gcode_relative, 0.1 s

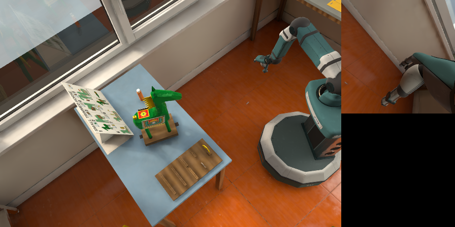R 204 -527 521, -18 -10 -98, 50 -87 0, 72, tips 16 -12 123, 15 105 124, 6 44 75. Base. Camera 757 610 2108, 8 -48 -88, -98 10 -14

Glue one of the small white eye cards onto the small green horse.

G91 G1 X0.0 Y0.0 Z-9.8
